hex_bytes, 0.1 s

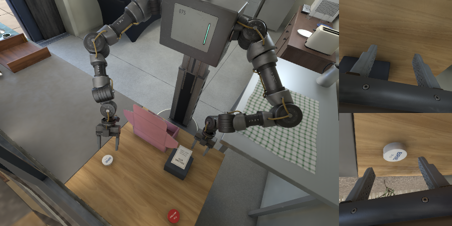R -228 823 383, -2 79 -62, 100 0 -3, 78. L 265 851 406, -18 94 -29, 85 0 -53, 64. Base. Camera 895, 9 79 61, 99 -11 0

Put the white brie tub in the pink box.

8008008008008008004AF8008008008008008006BB800800800
